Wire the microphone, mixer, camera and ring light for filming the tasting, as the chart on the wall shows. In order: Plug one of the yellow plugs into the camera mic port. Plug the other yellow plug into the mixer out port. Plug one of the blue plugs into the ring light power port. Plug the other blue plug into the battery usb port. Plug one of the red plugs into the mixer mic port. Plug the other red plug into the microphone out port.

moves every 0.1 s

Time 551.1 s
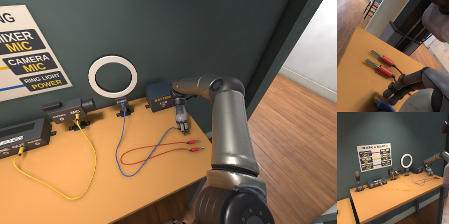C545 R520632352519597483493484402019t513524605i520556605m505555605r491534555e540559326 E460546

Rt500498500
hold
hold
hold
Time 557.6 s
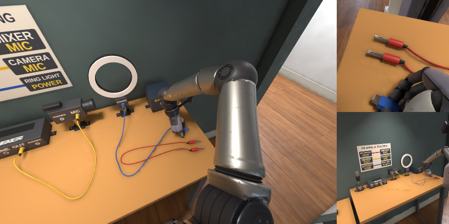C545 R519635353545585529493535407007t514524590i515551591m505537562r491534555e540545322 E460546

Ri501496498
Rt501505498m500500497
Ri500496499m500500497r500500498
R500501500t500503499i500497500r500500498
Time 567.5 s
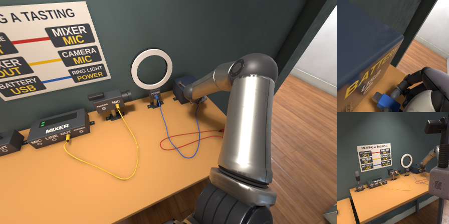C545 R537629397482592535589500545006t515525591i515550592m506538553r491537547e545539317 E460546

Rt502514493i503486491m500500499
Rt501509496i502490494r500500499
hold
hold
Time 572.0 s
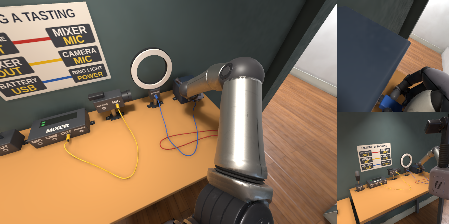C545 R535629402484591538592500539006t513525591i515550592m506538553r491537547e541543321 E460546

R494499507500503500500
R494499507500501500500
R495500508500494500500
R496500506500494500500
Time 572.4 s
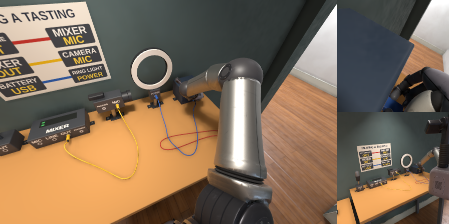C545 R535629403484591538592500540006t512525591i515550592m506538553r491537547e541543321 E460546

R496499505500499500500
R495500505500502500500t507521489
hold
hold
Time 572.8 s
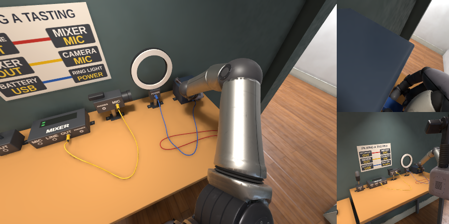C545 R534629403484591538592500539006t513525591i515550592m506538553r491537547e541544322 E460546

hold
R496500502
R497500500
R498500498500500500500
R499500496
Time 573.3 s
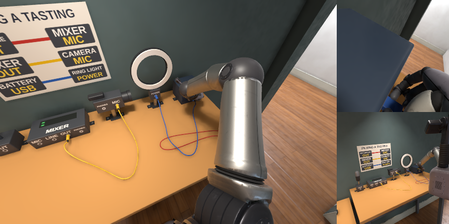C545 R534629402484591538592500539006t513525591i515550592m506538553r491537547e541543321 E460546

R499500496
hold
hold
hold
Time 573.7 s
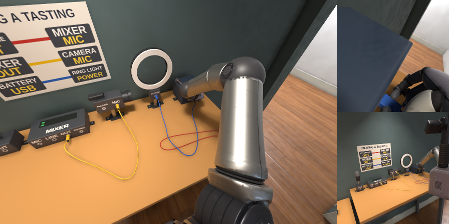C545 R535629401484591538592500539006t516526591i515550592m506538553r491537547e542542320 E460546

hold
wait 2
R500499498t503519490i504483488
R501499496t503514493i503487492m500500499r500500499
hold
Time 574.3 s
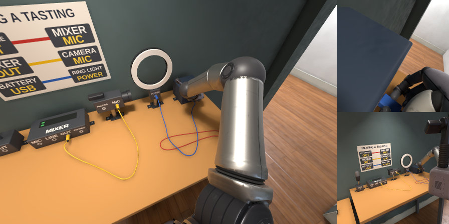C545 R535629401484591538592500539006t516525591i515550592m506538553r491537547e542542320 E460546

Rt502516492i503486491
Rt502518490i504484489
Rt501520489i504482488m500500501r500500501
Rt502521488i505482487
hold
R500499498t501511495i502490494
R500499500t500499500i500499500m500500499r500500499
R500499501t500498500i500501500
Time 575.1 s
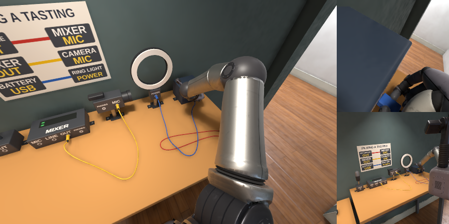C545 R535629401484591538592500539006t517525591i515550592m506538553r491537547e542542320 E460546

Rt500497500i500503500
R502495497t500496501i499504500
R505489490t499494500i499508500m500499503r500499502
R510483481499499503500t498495499m500498506r500498505
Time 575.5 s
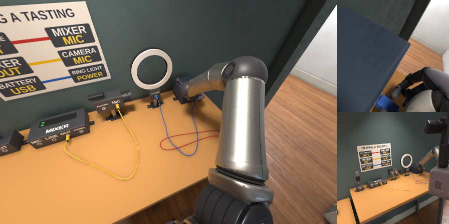C545 R535628401484591538592500539012t517521592i515554592m506538552r491536546e543541319 E460546

R515480473498497508500t498499499m500499507r500498506
R519482468496494512500t498501499m500499506r500498506e538477469
R521485467494493516500m500501505r500499505e534477467
R520488470494493516500e525479470
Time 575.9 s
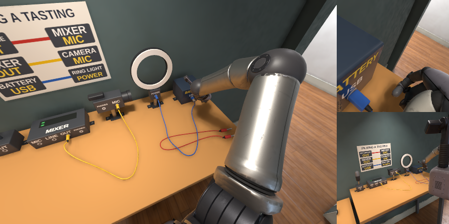C545 R541622391472590533589512544016t514519591i514559592m506536560r491533554e553534310 E460546

R517490475495494514500e517482475
R513493481496495511500e509486481
R509495486497496508500e502489488
R506496491e498492493
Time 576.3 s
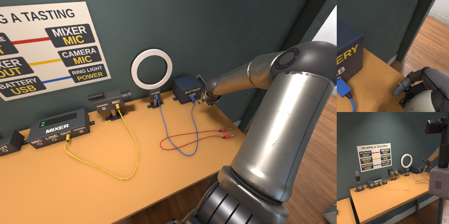C545 R545619384457586527584526548017t514519590i514559592m506537562r491533555e557528303 E460546

Re498495496
hold
R500499499
hold
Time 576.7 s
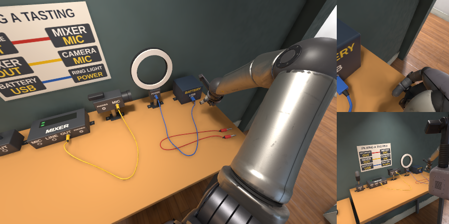C545 R546619383456586526583528549017t514519590i514559592m506537562r491534555e556527302 E460546

hold
hold
Rt500499503i500503504m499500504
Rt500491510i501512511m499504519
Rt500480514i502523513m499524537
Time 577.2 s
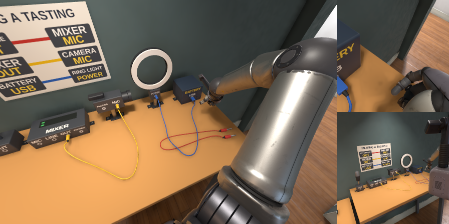C545 R546619383456586526583528549026t514514597i514568600m505538574r491534555e556527302 E460546

Rt501474509i504524507m499543537
Rt499479503i505514502m500543523
Rt498489499i504506499m502532506
Ri503503499m502516500
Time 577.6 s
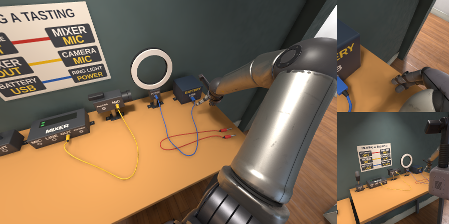C545 R546619383456586526583528549081t514491604i519587605m504582606r491534555e556527302 E460546

hold
Rt500499500m500503500
Rt500507501i500495501m500496500
Rt500516501i500484501m500488500
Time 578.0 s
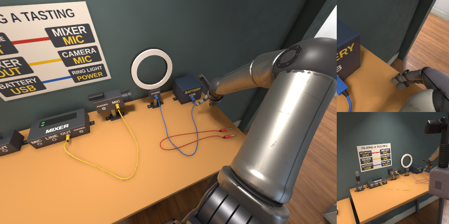C545 R546619383456586526583528549080t513493604i520586605m505587605r491534555e556527302 E460546

Ri500484501m500488500
Rt500512500i500487500m500488500
Rt500513500i500488500m500488500
Rt500514500i500487500m500488500
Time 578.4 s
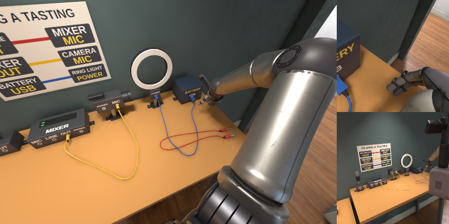C545 R546619383456586526583528549045t513511605i520567605m505571605r491534555e556527302 E460546

Rt500507500m500488500
Rt500504500m500495500
Rt500503500m500495500
Rt500502500i500498500m500499500
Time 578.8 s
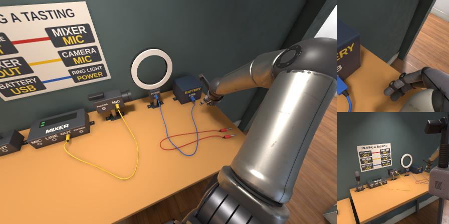C545 R546619383456586526583528549030t513518605i520560605m505562605r491534555e556527302 E460546

Rt501513497i499493498m500493498r500500499
Rt500503500i500498500m500498500r500500501
Rt501513497i499494499m500493499r500501499
Rt499495501i500504501m500501501r500500501
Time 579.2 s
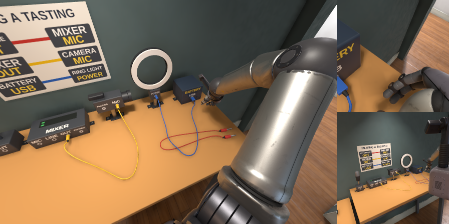C545 R546619383456586526583528549019t513525604i520555605m505558605r491534555e556527302 E460546

hold
hold
R495499505498500495500e486500509
R490500513495501489500e472501518
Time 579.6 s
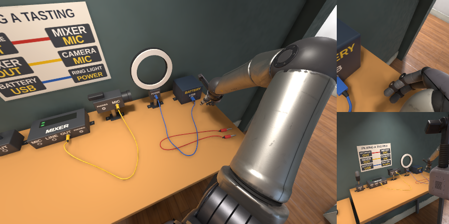C545 R546619383457586525583528548026t512520604i520559605m505559605r491534556e555527303 E460546

R482500521492502482500e459507527
R477501528490503477500e453515533
R473503531489504475500e451526536
R473505532489504475500e452534536
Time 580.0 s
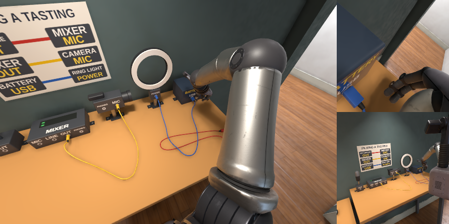C545 R541619391479596517589512544026t512520604i520559605m505559605r491534556e541531313 E460546

R477510527492503482500
R483514521495501489500
R490515514
R495512508t501504500i500496500m500496500
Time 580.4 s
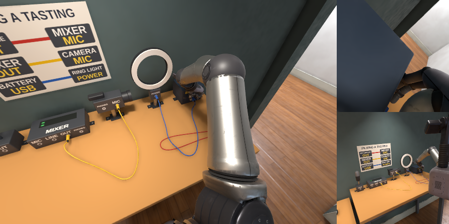C545 R535624400495599509591500541026t512520604i520559605m505559605r491534556e531541321 E460546

R498507503t501505500m500495500
R499503501t500505500i500495500m500495500
Rt500504500i500495500m500495500
Rt500504500i500495500m500495500
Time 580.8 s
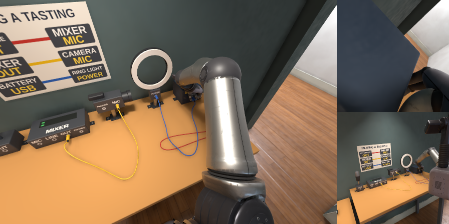C545 R535626400496599509591500541016t512525604i520554605m505553605r491534556e530543322 E460546

Rt500499500i500495500m500495500
Rt500501500i500499500m500499500
Rt502515495i499493497m500494497r500500499
Rt503528488i498488495m499489494r500500497
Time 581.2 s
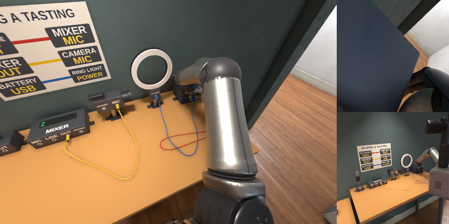C545 R535626400495599509591500541013t513526604i520552605m506551605r491534555e530544322 E460546

Rt505535482i497483492m499485491
Rt504533483
Ri498482492m498484491r500500498
Ri498483493m497484492r500500498
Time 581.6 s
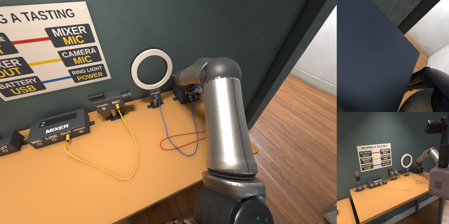C545 R535626400496599509591500541011t513527604i520551605m508550605r491534553e530544322 E460546

Rr500500498
Rr500500498
hold
Rt505532483m496483491r500501498
hold
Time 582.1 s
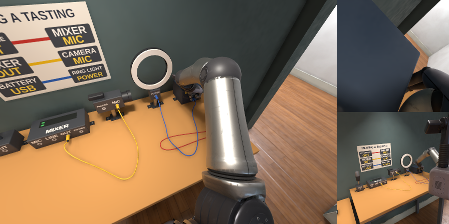C545 R535626400496599509591500541011t512528604i518551605m508551605r491534550e530544322 E460546

hold
R497499500500504500500r500501498
R496499502500505500500
R496499503500499500500
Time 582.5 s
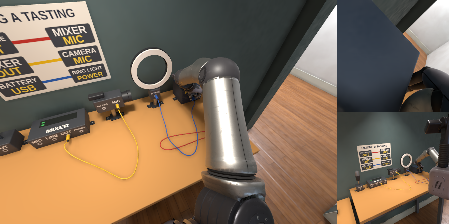C545 R534626401496599509592500540011t512528604i518552605m507551605r491535548e529544323 E460546

R497499505500493500500
R497499505500497500500
R495499505501504501500
R495499505501501501500
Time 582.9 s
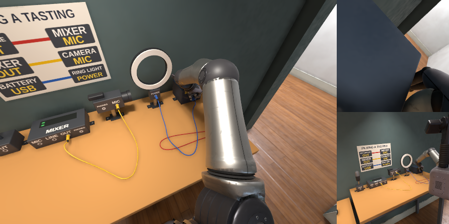C545 R534626402496600509592500540011t511528604i518551605m507551605r491535547e529545324 E460546

R496499506501494501500
R496499505501494500500
R495499505501499500500
R494499505501502500500t509533483m497482490r500501500
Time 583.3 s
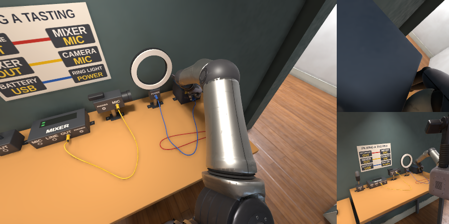C545 R534626402496599509590500543011t510528604i517551605m507551605r491535547e530545324 E460546

hold
hold
hold
R494499505500503500500
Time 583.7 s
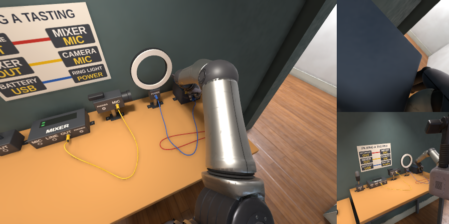C545 R534626403496599509591500541011t509528604i517551605m505551605r491536547e529546324 E460546

R493499506500505500500
R494499507500499500500
R495499508500491501500
R495499508500490501500t508532483m500483491
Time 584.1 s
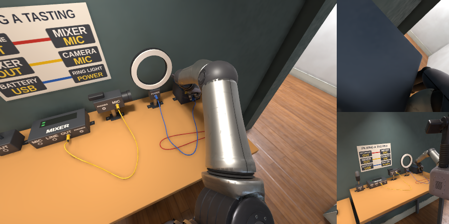C545 R534626403495599509591500542011t509528604i517551605m504551605r491536547e529546325 E460546

R495499508500493500500
hold
hold
R495499507500498500500
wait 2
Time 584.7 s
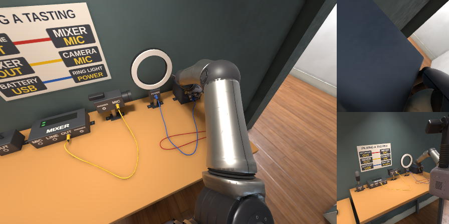C545 R534626404495599509589500545011t508527603i516551605m500550604r491536547e530546325 E460546

hold
R495499505500499500500
R496499502500501500500
R497499500
R498499498499502500500
R498499496499502500500
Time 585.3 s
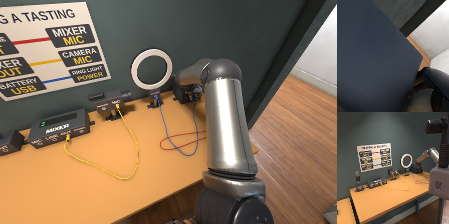C545 R534626402495599510590500544011t508527603i516551605m500550605r491536547e531545323 E460546

R499499494499503499500
hold
hold
R499499496500501500500
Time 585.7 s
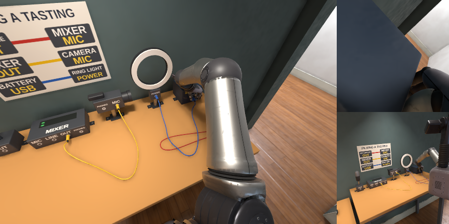C545 R534626401496599509591500541011t510528604i517552605m500550604r491536547e531544322 E460546

R500499497
hold
hold
R500499499t502518494i500490497m503491496
R500499500t499500500i500499500m500499500
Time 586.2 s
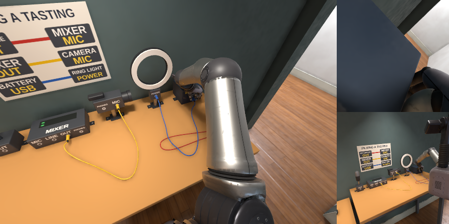C545 R534626401495599510591500541012t511527604i517552605m501550605r491536547e531544322 E460546

Rt500499500i500502500m499501500
R500498499t500498500i500503500m499503500e497499499
R502490493500500501500t501497500i499504500m499504500
R507481486500499502500t501494500i500506500m500507500r500499502
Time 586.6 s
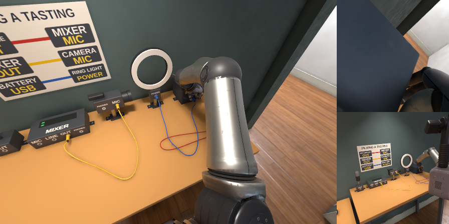C545 R535624400495599509591501541019t511523604i517556605m499554605r491536547e530543322 E460546

R514477479500498508500i502504500m503505500r500498505
R519480474500496515500t501497500m504504500r500498506
R521484472501495520500i502500500r500499505
R521488472501495522500m503501500r500500504
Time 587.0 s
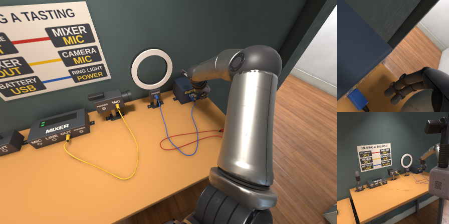C545 R540618393479597510588515545027t512519604i519559605m503559605r491534553e543534315 E460546

R517491475500495520500i501500500e548490472
R513494479500496516500e534493477
R509495485500497512500e521495483
R506496489500498508500e514496488
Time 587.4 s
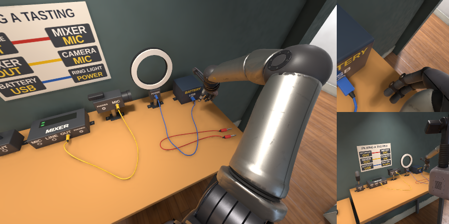C545 R544616386461592509582530549027t512519604i520559605m505559605r491534555e556531307 E460546

R503497494500499505500e508498494
Re504500497
hold
hold
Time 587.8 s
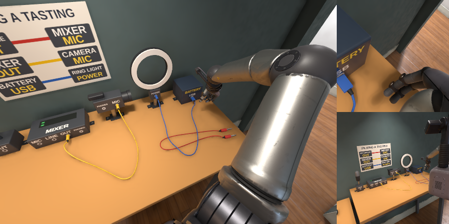C545 R545615385458590508581533549027t512519604i520559605m505559605r491534555e558531305 E460546

hold
R500499499
Rt501499500i500502500
Rt500493502i499509502m500494497
Rt500483502i496520502m499484483
Rt500475500i496525499m500478467
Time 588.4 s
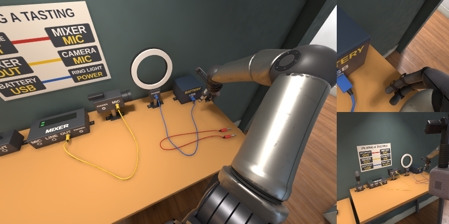C545 R545615385458590508581533549035t512512606i519569608m504551600r491534555e558531305 E460546

Rt501477497i495520496m501485465
Ri496511497m501496478
Rm500499491
Rm500500495
